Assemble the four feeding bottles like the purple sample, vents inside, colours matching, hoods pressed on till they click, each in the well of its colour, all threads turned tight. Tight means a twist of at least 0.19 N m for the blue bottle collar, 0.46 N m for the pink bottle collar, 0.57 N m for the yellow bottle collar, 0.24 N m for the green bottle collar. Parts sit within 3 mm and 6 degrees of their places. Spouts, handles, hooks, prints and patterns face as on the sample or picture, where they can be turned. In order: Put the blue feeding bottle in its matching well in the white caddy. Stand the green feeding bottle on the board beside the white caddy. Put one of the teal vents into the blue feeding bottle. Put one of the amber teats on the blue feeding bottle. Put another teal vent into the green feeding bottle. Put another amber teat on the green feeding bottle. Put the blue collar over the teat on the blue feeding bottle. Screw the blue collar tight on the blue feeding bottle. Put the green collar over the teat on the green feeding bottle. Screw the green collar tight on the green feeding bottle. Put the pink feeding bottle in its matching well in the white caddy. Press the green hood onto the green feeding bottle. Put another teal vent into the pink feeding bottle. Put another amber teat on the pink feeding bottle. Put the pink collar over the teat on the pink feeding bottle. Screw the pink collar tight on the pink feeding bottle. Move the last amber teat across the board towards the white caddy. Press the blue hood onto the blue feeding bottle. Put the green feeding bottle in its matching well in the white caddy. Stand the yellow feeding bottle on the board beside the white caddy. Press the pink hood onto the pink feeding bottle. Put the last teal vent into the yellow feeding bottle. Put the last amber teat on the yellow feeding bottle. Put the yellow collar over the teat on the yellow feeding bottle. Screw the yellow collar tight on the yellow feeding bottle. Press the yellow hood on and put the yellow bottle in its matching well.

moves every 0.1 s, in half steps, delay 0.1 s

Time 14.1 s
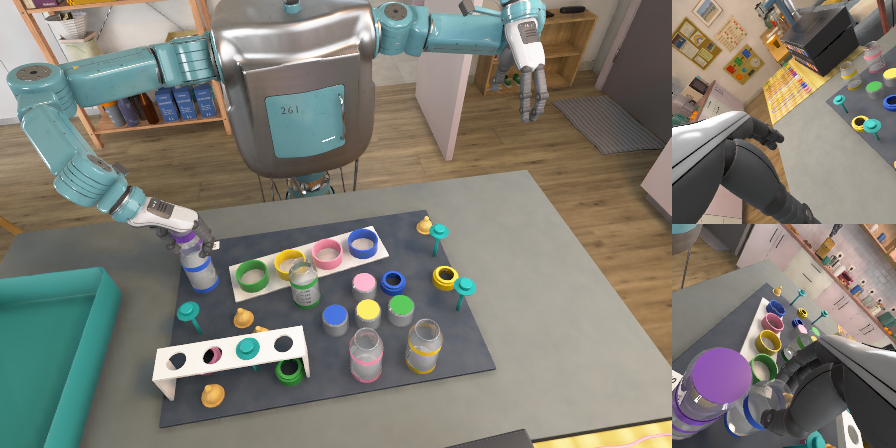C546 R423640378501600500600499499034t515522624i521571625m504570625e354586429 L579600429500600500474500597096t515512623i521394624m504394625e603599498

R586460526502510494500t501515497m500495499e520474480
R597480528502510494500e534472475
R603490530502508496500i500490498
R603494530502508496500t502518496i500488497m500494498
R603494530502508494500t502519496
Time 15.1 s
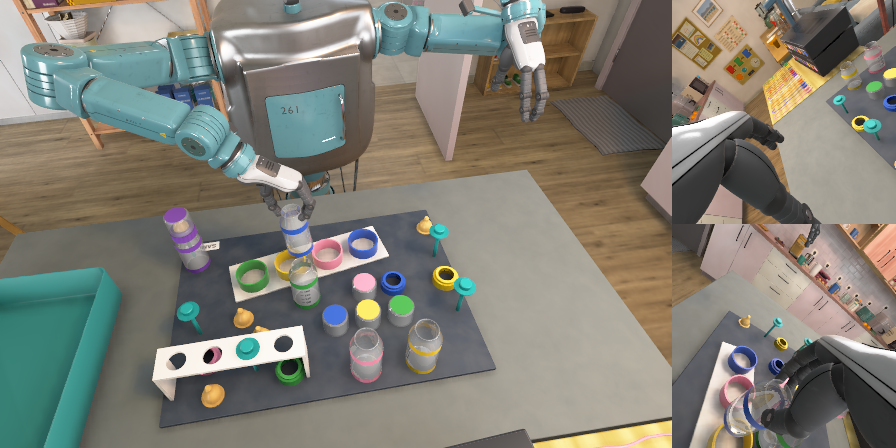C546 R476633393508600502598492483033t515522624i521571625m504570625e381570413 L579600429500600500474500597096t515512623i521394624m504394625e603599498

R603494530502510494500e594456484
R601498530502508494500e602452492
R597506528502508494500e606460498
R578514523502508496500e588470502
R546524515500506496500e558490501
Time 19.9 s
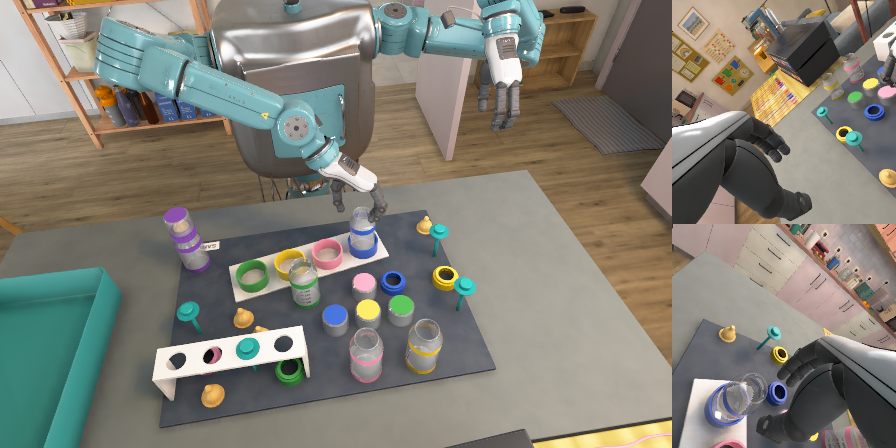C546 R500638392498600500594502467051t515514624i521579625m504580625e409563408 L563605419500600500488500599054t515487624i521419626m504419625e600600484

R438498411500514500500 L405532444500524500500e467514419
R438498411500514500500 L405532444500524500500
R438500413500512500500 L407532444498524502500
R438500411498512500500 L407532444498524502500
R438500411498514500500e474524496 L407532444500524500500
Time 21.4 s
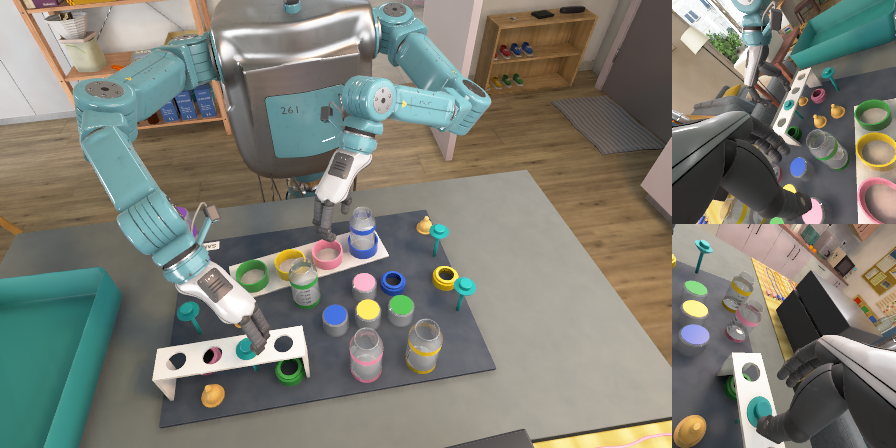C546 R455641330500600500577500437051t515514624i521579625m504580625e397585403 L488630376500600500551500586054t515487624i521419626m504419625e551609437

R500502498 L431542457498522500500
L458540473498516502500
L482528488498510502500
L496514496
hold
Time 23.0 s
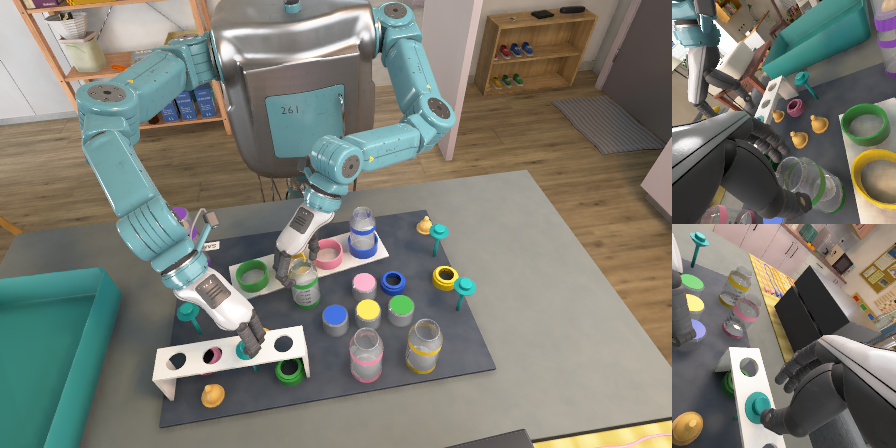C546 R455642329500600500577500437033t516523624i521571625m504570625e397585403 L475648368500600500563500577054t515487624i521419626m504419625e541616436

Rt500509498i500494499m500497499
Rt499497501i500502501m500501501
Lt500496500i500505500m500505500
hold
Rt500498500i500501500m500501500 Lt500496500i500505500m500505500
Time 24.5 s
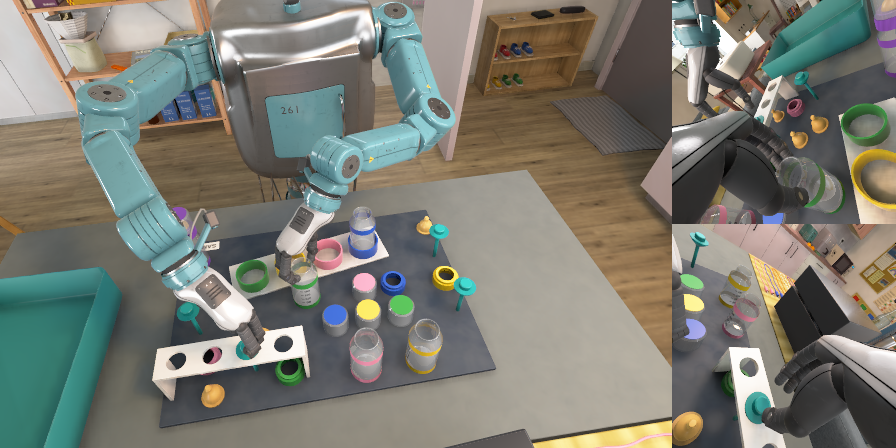C546 R455642329500600500577500437031t515524624i521570626m504570625e397585403 L475648368500600500563500577035t515480625i521430626m504431625e541616436

L500474500t501485497m500504499
L508450502t501485497i499511498
L524426504500502500500t501485497i499512497
L552424503500504500500m500505498
L582446507t501484497e560474509
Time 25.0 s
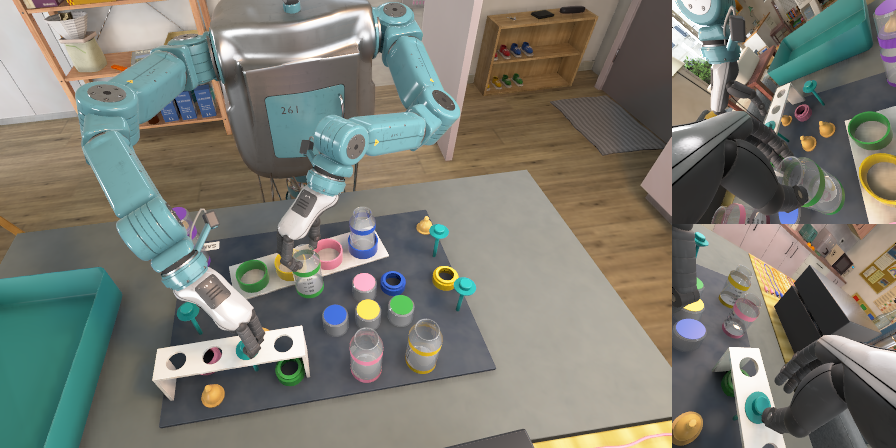C546 R455642329500600499577500437031t515524624i521570626m504570625e397585403 L480635369500600500565500576034t515480624i521430626m504431625e544609435

L606474508500504500500
L614492508t501481496i499513497
L612500514502504500500t501480495i499514496m500505498
L608504526
L601504544500504500500
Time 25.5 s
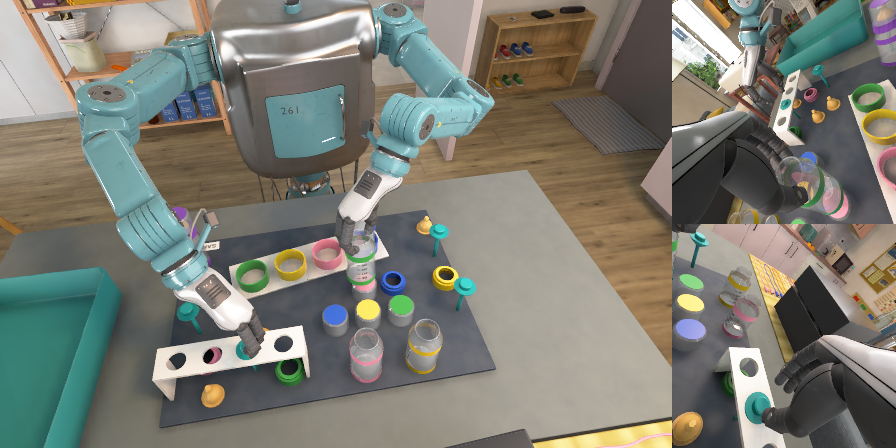C546 R455642329500600499577500437031t515524624i521570626m504570625e397585403 L509632372500600500567500574034t515479624i521431626m504431625e564610443

L587504566t502480495
L566504587502504500500
L540504601e571512571
L520504610502502498500
L508504614502504500500
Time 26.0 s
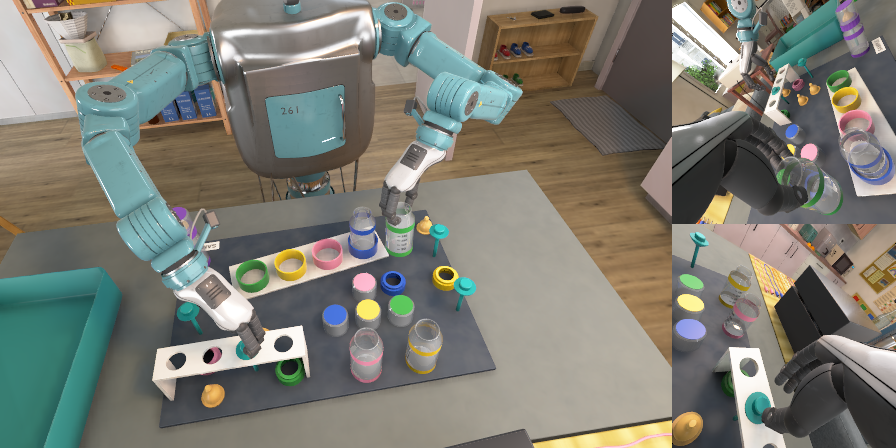C546 R455642329500600500577500437031t515524624i521570626m504570625e397585403 L524633394500600499569500573034t515479624i521431626m504431625e584615460

L502508614502504500500
L500514610
L500520590502502500500
L499526556
L498522526502502502500
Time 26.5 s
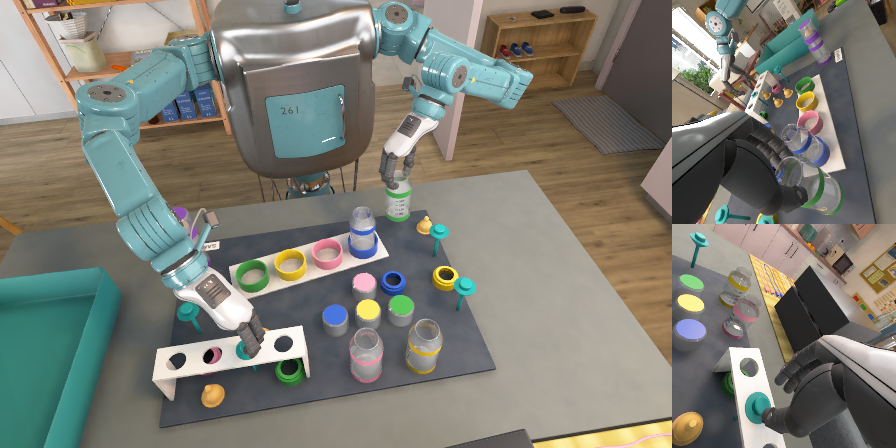C546 R455642330500600500577500437031t515524624i521570626m504570625e397585403 L525637419500600499570500571034t515479624i521431626m504431625e594617477

L498512508
hold
L498500500
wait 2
L500500500
R500506500 L500506502
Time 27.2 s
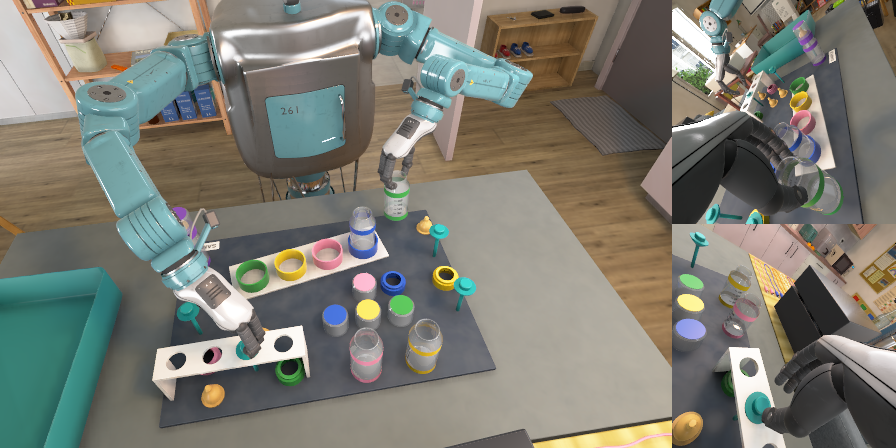C546 R455642329500600500577500437031t515524624i521570626m504570625e397585403 L525638420500600500571500571034t515479624i521431626m504431625e594618478

R500520500 L496518504
R500532500502502500500 L496530502
R500536498 L498540500
R500534500500500500500 L500540500
R500526500 L500530502
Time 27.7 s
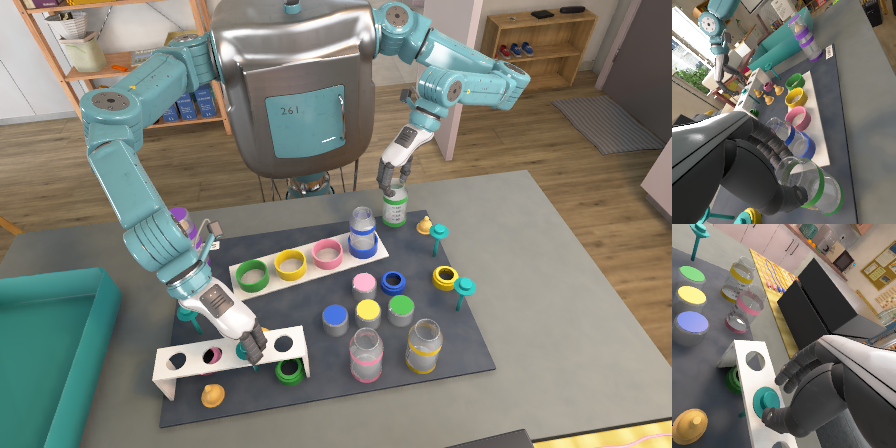C546 R455649329500600500577500436031t515524624i521570626m504570625e398589403 L524646420500600500571500571034t515479624i521431626m504431625e594621481

R500518500 L500518500
hold
hold
Ri500501500
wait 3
Rt501500501
hold
Ri500502500
Ri500501500
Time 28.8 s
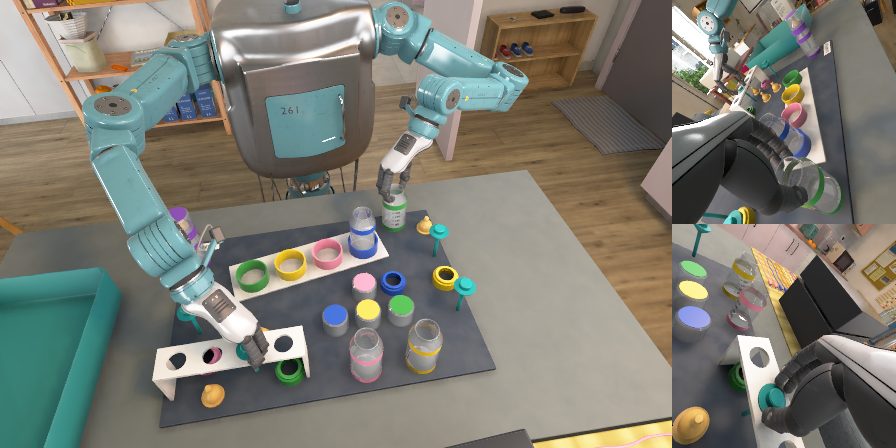C546 R455651329500600500577500436031t515524625i521570625m504570625e398590403 L524648420500600500571500571034t515479624i521431626m504432625e594622482

Ri500499500
Ri500499500
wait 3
Rt500499500
hold
hold
Rt500499499
hold
hold
Rt501500500
Rt501501500i500499500m500499500
Rt501508499i500495499m500497499 Lt501490498i500508498m501502499
Rt501515497i500491498m500495499 Lt499500500i500501500m500501500
Ri500491498 Lt500501500i500499500m500499500
Rt501509498i500495499 L500502498t500501500i500498500m500498500
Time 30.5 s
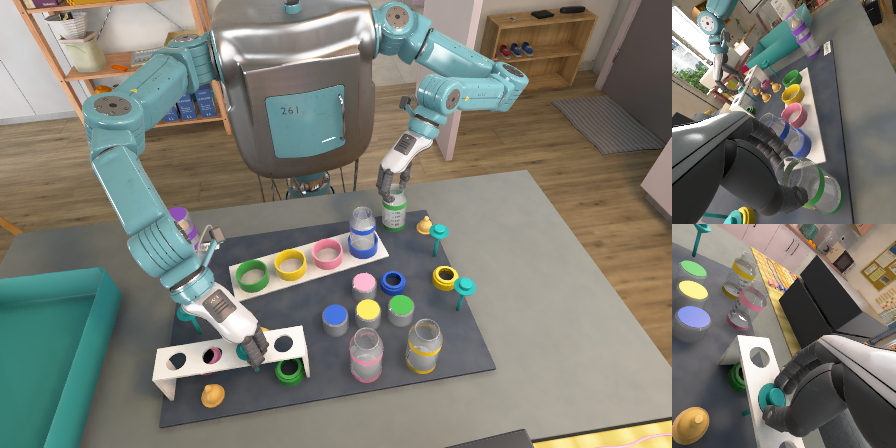C546 R455651329500600500577500436023t516528623i521566624m504567625e398590403 L524648420500600500571500571036t515481624i521430626m504431625e594622482

L500502498t500501500i500497500m500497500
Lt500502500i500497500m500497500
Lt501507500i500491500m500492500
Lt501506500i500493500m500492500
Lt500503500
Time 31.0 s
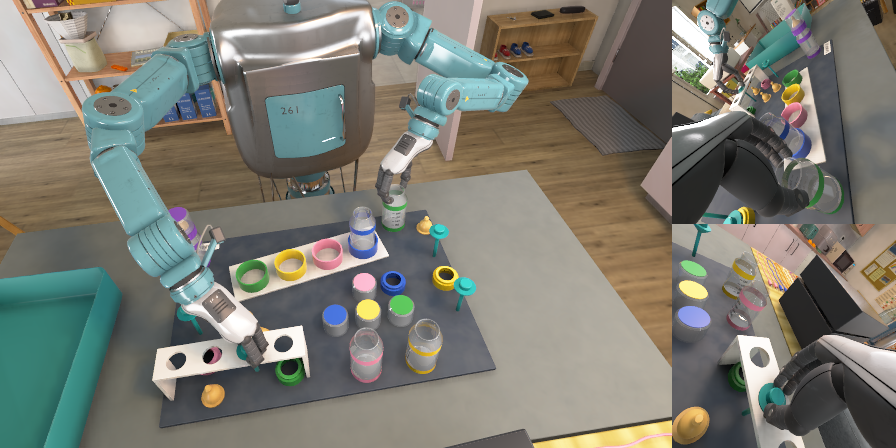C546 R455651329500600500577500436023t516528623i521565624m504567625e398590403 L524648420500600500571500571047t515485625i521423626m504425625e594622482

hold
R500502502 L500492500t500499500
R500498500 L500476500t500499500
R500488500 L510464484
R500474500 L529458459500498500500
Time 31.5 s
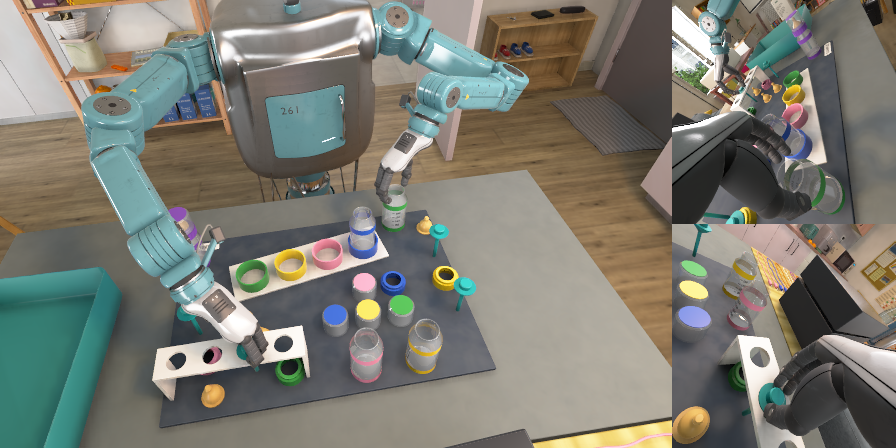C546 R455651329500600500577500436022t516529623i521565625m504567625e398590403 L525645420500600500571500571052t515487624i521420626m504420625e594620480

R500452500 L549464435500496500500
R500430500e500462504 L561478419500494500500
R500416500t500506499i499496499e502454506 L564492411
R500410500t500504499i499497499m500499499e508456504 L560498409500496498500
R508412510502496500500e506460508 L554500405498496498500
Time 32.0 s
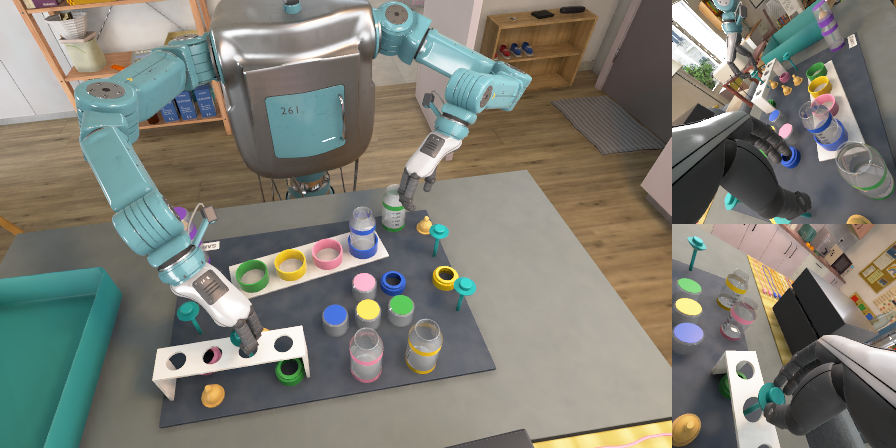C546 R455634329500600500577500436022t516529623i521566625m504567625e398581404 L538639401500600501569500573051t515486624i521420626m504420625e591617471

R523416530500490500500e498458510 L546500399498494500500
R537432553500486500500e490456512 L540500397
R549456573500484500500 L532498395498496498500
R559478585502486500500t500506499 L526504394498496498500
R562492589502486500500t500507498i500496499m501498500 L522512394498494498500
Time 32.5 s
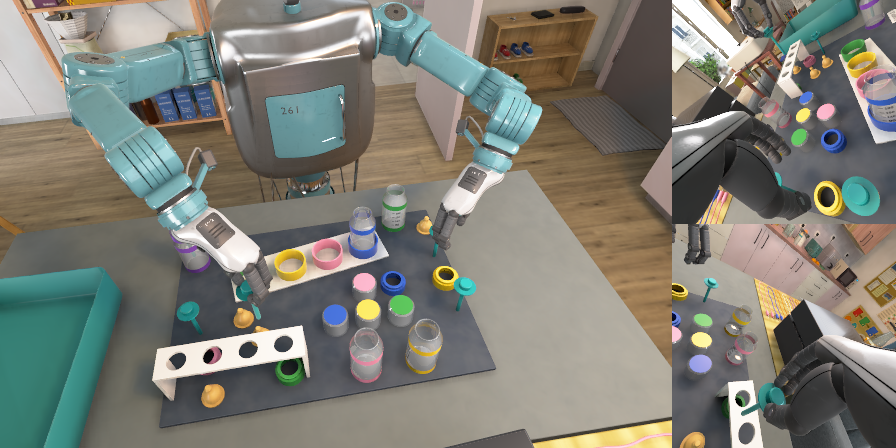C546 R464617342500600500583500444021t516530623i521565624m504566624e395570407 L548639375499600500566500575051t515486624i521420626m504420625e579612454

R564496591500486500500t500507499i500495500m500496500 L518520414
R562496591500486500500t500505499i500495500m500496500e502470512 L511524448498496498500
R564496591502488500500t499497502i501501501m500498501e514468510 L506522476
R564496591502488498500t499496502i501500501m500497501e518472508
R557498583500488498500t499497502i500499501m500497501e518476508 L500504498
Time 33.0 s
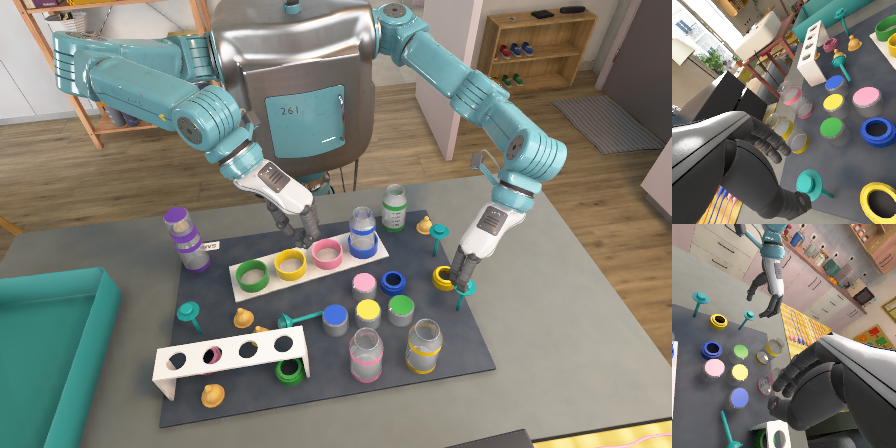C546 R481616365500600500589500454011t515535623i521560624m504563625e396563410 L552643359499600500564500577051t515486624i521420626m504420625e568608445

R533500549500492500500t500501501i500498501m500496500
Rt500503500i500496500m500495500
Rt500504500i500496500m500495500
Rt500504500i500495500m500495500
R500500500i500496500m500495500
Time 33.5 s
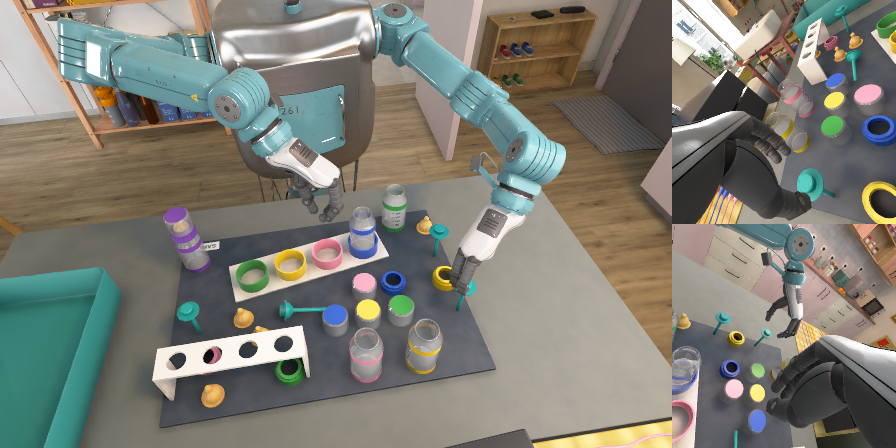C546 R486616373500600500591500458005t515536624i521556625m504556625e398561410 L551644359500600500564500577051t515486624i521420626m504420625e569609445

Rt500503500i500495500m500495500
Rt500503500i500496500
Rt500504500
hold
Rt500503499i500496499m500499499
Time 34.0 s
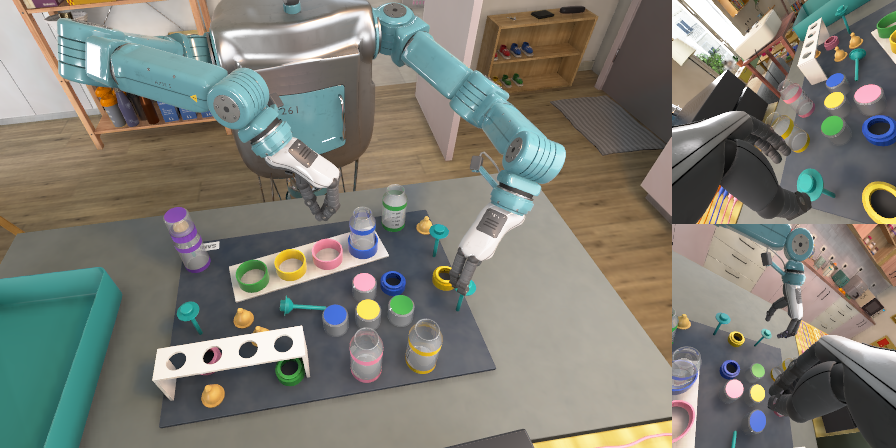C546 R486616373500600500591500458000t515540624i521552626m504550625e398561410 L551644359500600500564500577051t515486624i521420626m504420625e569609445

Rt501508497i499493497m500497499
Rt500505498i499497499m500497498
Rt500491502i501512503m501492490
Rt500472504i501534504m502488473
Rt498457501i498548499m502492458
Rt500458498i495537497m501501461
Rt501469495
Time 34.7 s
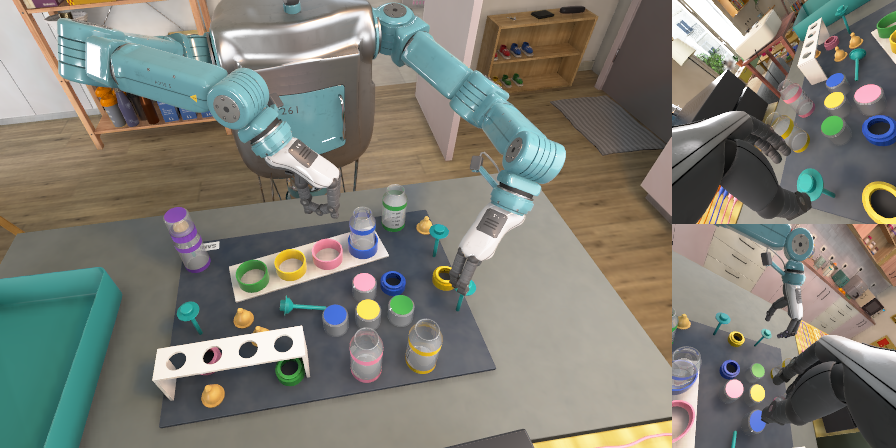C546 R486616373500600500591500458036t514511627i521586629m506537590e398561410 L551644359500600500563500577051t515486624i521420626m504420625e569609445

Ri496515496
Rm500502498
Rm500501499
hold
hold
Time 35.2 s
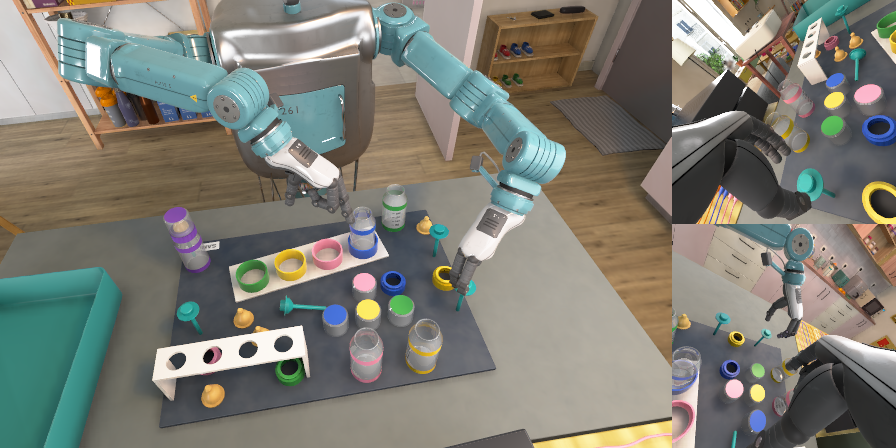C546 R486616373500600500591500458071t515488623i516604624m506543574e398561410 L551644359500600500563500577051t515486624i521420626m504420625e569609445

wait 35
R496506498500504498500t500505502i500498501 Lt500499500i500501500
R490514494502512498500t500512502i500492501 Lt500495500i500505500m500504501
R480526490504522494500t500517501i500488501
R470536487506528492500i499488500 Lt500495500i500506500m500505500
R466544485506532490500t499510500i499489500 Lt500499500i500502500m500501500
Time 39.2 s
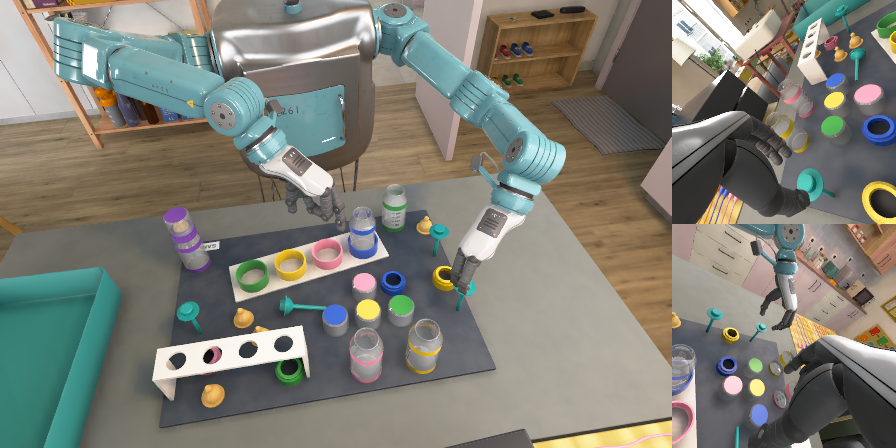C546 R483621372504600502584498446050t516503625i516592626m506543574e395561411 L551644359500600500564500577043t515482625i521425626m504424626e569609445

R466546483506534490500t499510500i499489500 Lt500495499i500504499m500502499
R466546483506536490500t500514500i500488500e472516500 Lt500499500i500501500m500502500
R464544485508536490500t500512500i500489500e472526496 Lt500498500i500502500
R464546485508536490500t500510500i500489500e468536495 Lt500494499i500504499m500503499
R466546485506536490500t500501500i500497500e468540495 Lt500499500i500499500m500501500
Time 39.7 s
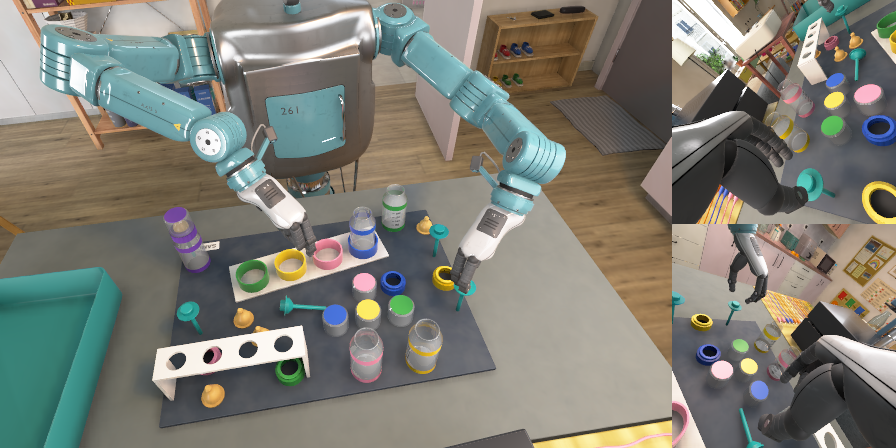C546 R474633368514599505563495422026t515519625i515576626m506543574e387566411 L551643359500600500564500577036t515479624i521429625m504427625e569609445

R466546485506536490500t501505499i501492499m500500498e468546495 Li500498500
R466544483506536490500t500501500i500498500m500501500e474540496
R466546483508536490500t500502500i500496500m501500500e478532498 L500500500
R466546485508536490500t500506499i500493499m500500499 Lt500501500
R468546487506536490500t500501500i499500500m500500501
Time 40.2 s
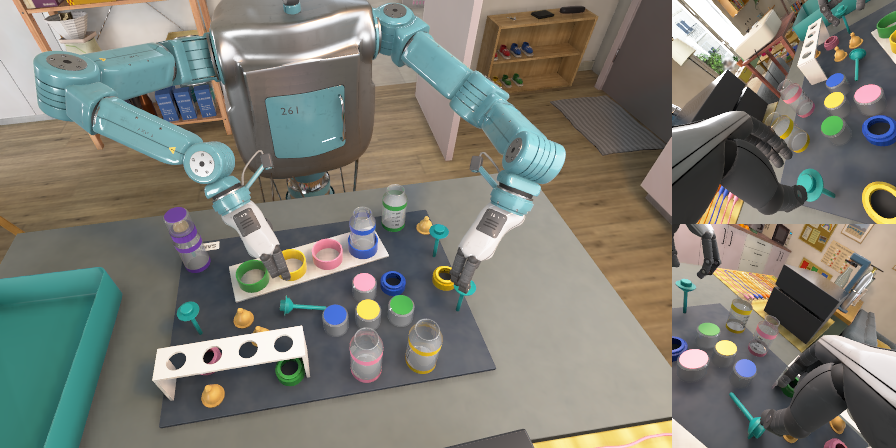C546 R465645364525597505534496406019t515522624i515569625m507544573e380576411 L551644359500600500564500577037t515478624i521427625m504427625e569609445

R470548487506536490500i500502500
R474548488506534490500
R480546490506532490500
R486536494504524492500
R492524498504516496500
